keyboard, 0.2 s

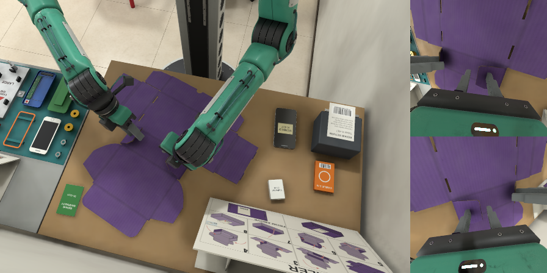R -226 824 347, 37 90 -24, 76 -44 -48, 38. L -110 825 282, -37 90 23, 76 44 -48, 38. Base. Camera 876, -1 93 38, 100 2 0

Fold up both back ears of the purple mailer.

R> d11 f10 s7 l1 x1 L> a10 f9 w6 x1
